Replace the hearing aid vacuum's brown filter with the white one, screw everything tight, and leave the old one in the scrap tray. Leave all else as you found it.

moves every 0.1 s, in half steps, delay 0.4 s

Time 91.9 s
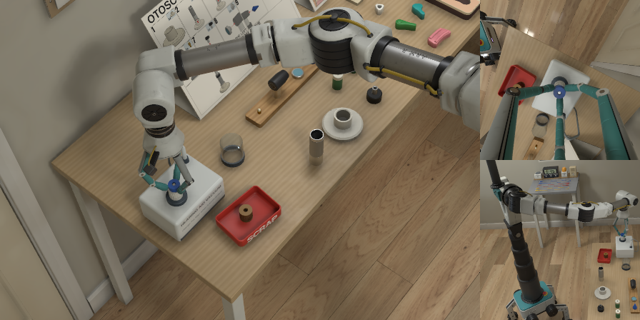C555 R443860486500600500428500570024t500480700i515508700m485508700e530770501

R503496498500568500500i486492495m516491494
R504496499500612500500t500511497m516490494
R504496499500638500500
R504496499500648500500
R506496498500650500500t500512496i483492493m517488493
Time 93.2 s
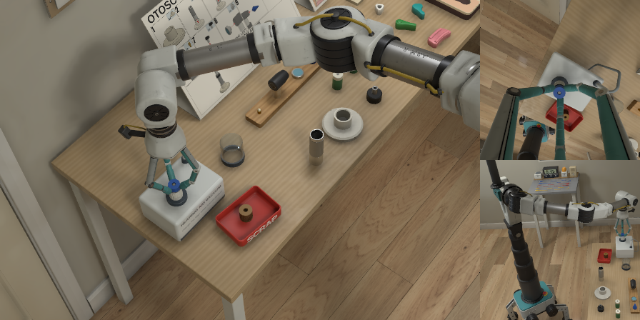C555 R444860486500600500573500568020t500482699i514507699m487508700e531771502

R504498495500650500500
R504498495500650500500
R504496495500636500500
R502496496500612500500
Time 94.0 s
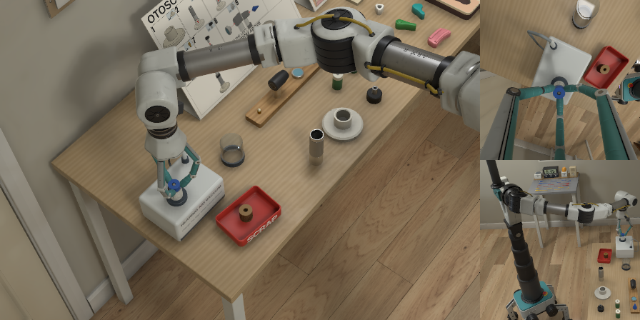C555 R444860486499600500563500422019t500482699i513507699m486508700e531771502

R502496496502566499500
R503496498502566499500
R503496498500566500500i480493492m521484490
R503496498500566500500
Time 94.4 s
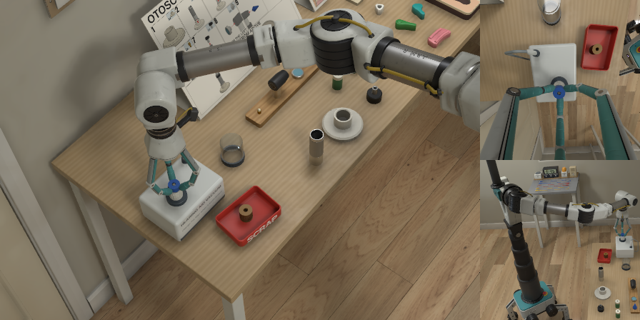C555 R444860485500600500525500403019t500482699i513507699m487508700e531772502

R505496497500558500500i479494492m519483490
R505496497500546500500
R503496498500486500500i478495492m518480490
hold
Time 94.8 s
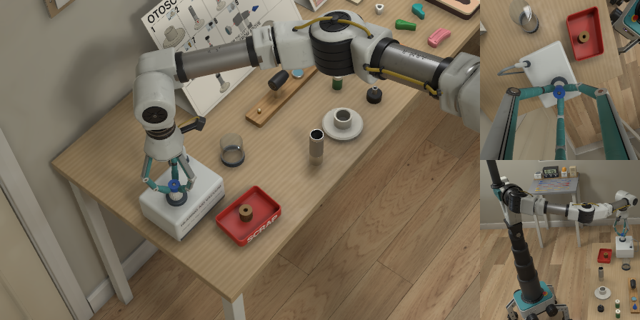C555 R443860485500600500488500401019t500482699i514506699m487509699e531772501

Ri480496493m518478490
hold
hold
Rt500510497i488496496m512488495
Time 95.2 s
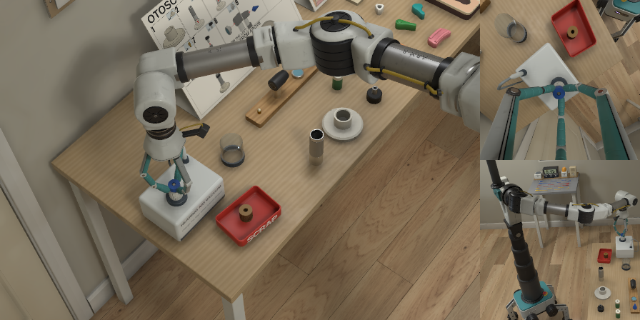C555 R444860485500600500474500404019t500482699i513506699m487510700e531772501

Rt500502499i498499499m502498499
R502496499500498500500t500499500i501500500m499500500
R502494499t500499500i501501500m499501500
R502478496501498502500t500498500i501502500m498500500
R504458499501496502500t500497500i501502500m498500500
R512428511501476502500t500493500i507505500m492503500
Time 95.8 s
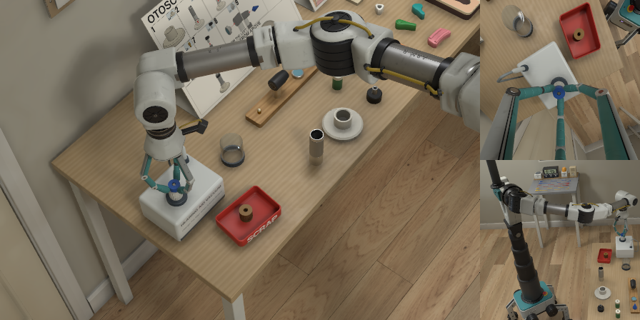C555 R444860485500600500482500402022t500481699i514507699m486510700e531772501

R526414529500452500500t500488500i512507500m488506499
R546426559500428500500t500484500i515509500m485508499
R567452588500410500500t500485500i515508500m486508499
R582478607500398500500t500492500m491505500
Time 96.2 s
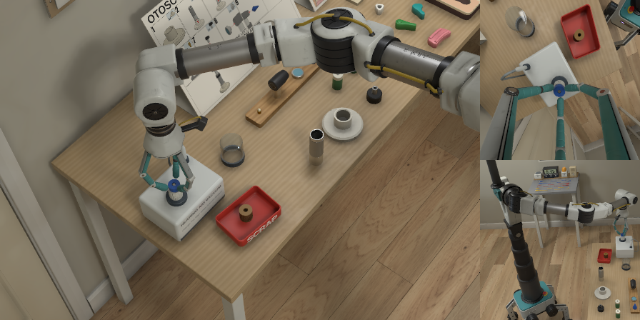C555 R444857486500600500484500401027t500478699i516509699m483511700e531771502

R588490617499392498500t500497500
R589496618499388498500
R588504617500386500500
R582524607500386500500
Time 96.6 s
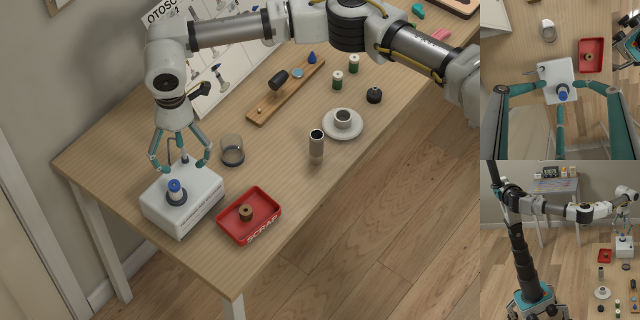C555 R451846495499600500523500403067t500459699i534520699m466520699e538766510

R573550593500386500500
R554576568502392499500
R532590541502398499500
R516588518500414500500
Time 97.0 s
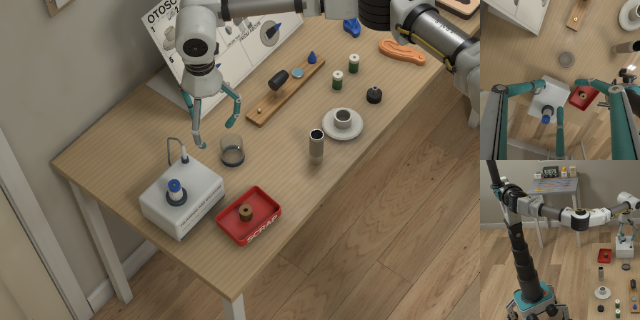C555 R465846515499600499575500434071t500458699i537521699m464521699e552764521

R508576505501432502500
R504556499501458502500
R503536498501478502500
R503520498
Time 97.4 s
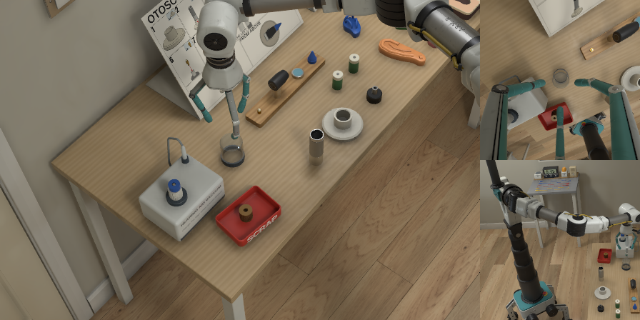C555 R473858526500600499599500488071t500458699i537521699m464521699e561766525

hold
hold
hold
hold
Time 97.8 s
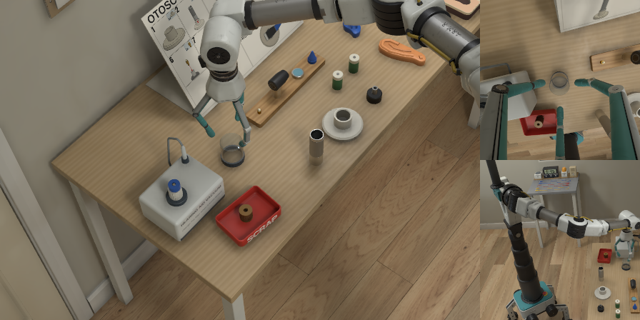C555 R473868526500600499599500512071t500458699i537521699m464521699e560771524

R501518497
R501542497
R502562496
R502568496t500502500i498499500m502498500
R502556496t500505500i496498500m504497500
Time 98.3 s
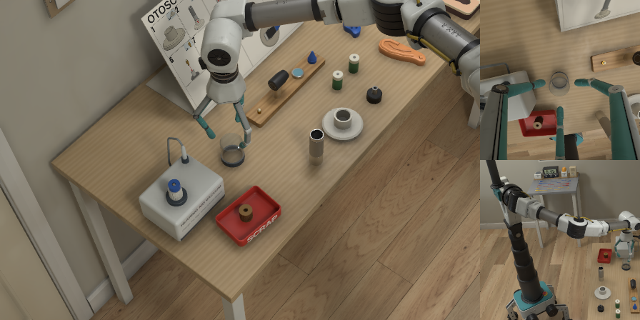C555 R473869526500600499599500512071t500458699i537521699m464521699e560771524

R503540498
R503520498t500505500i496498500m504498500
R503508498t500504500i496498500m504498500
Rt500504500i496498500m504498500
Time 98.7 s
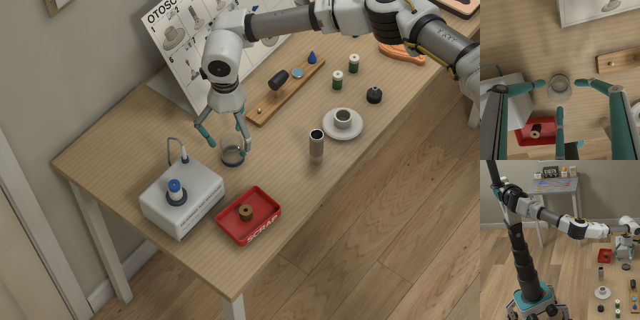C555 R473878526500600499599500512069t500459699i536520699m465520699e558775522

Rt500504500i496498500m504498500
Rt500504500i496498500m504498500
Rt500504500i496498500m504498500
Rt500499500i496498500m499500500
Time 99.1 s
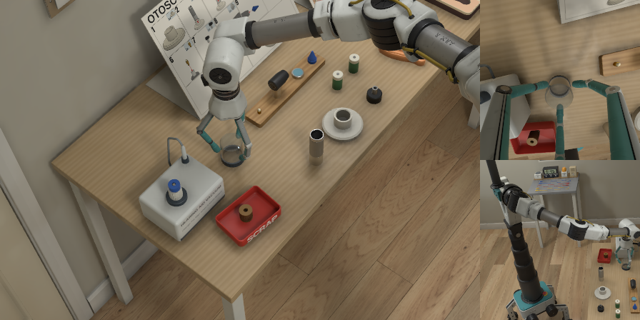C555 R473883526500600499599500512057t500465699i531518699m470517699e557777520

Rt500507498i492495498m509495498
R501486497t500520494i476486492m525485492
R501470497t500533489i462478484m540477483
R501442497t500534489i459476482m543474481
R503412498
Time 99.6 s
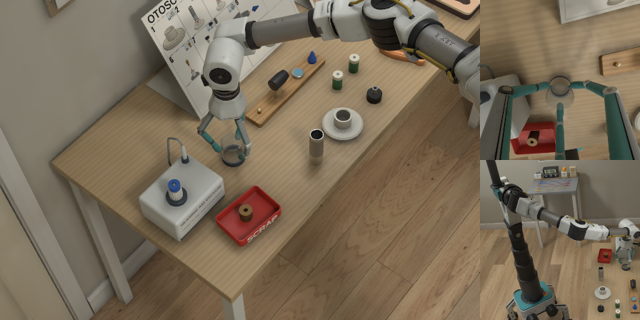C555 R473883526500600499599500512051t500468699i527516699m472516700e557777520

R502390496500486500500t500532490i459476482
R502374496500462500500m542473481e513446520
R499370491500432500500m542472481
R492370484500406500500
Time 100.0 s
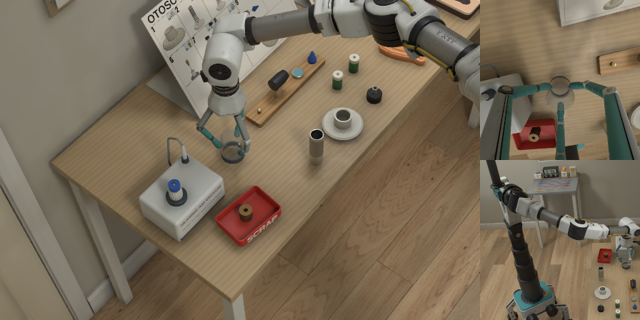C555 R473878526500600499599500512046t500471698i525515699m474517699e558776521

R480380465499386498500
R464396445501372497500
R447420422501362497500
R435446408502356499500
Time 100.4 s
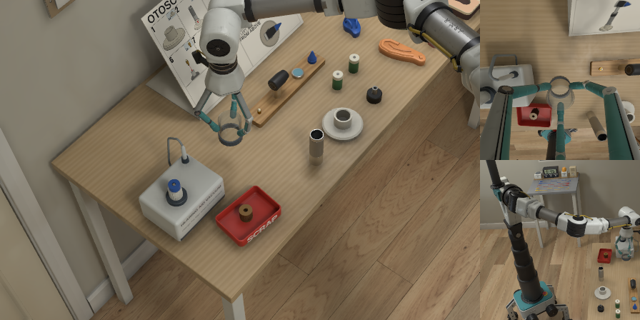C555 R473859526499600500594501534046t500471698i525515699m474517699e561768525

R429468398500352500500
R428482394500352500500
R428492394500352500500
R430496397500354500500
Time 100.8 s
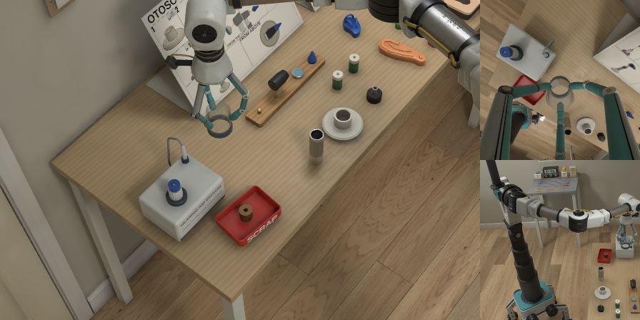C555 R467843517501600500549500587046t500471698i525515699m474516699e557762524

R436498406500358500500
R445502416500364500500
R456508433499376503500
R468520451499388503500
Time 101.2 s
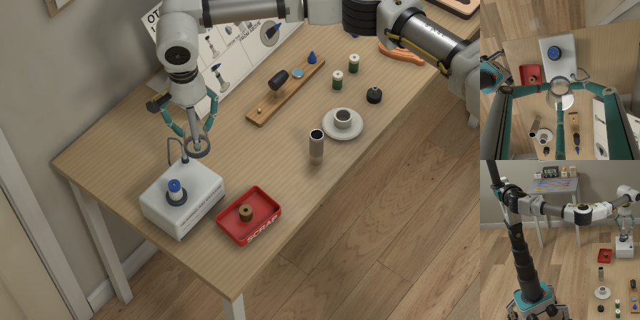C555 R455841501501600500470500595046t500471698i525515699m474516699e544762516

R482526469499414503500
R492526484500446500500
R499518491m542472480
R502510496
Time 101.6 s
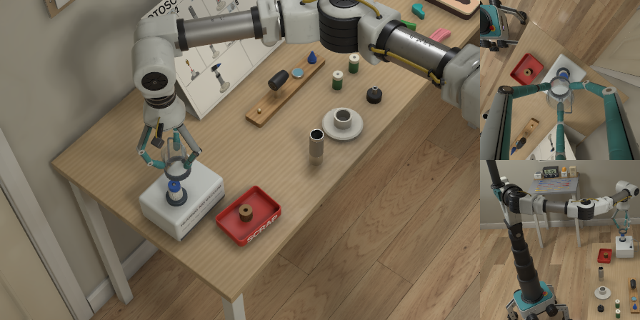C555 R445842488501600500413500550046t500471698i525515699m474516699e533763507

hold
hold
hold
R502510496
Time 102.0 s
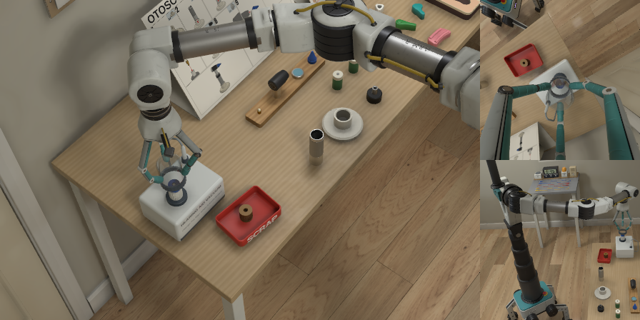C555 R443846486501600500402500521046t500471698i525515699m474516699e531765504

R502524496
R502538496
R501542497
R502540496
R502538496
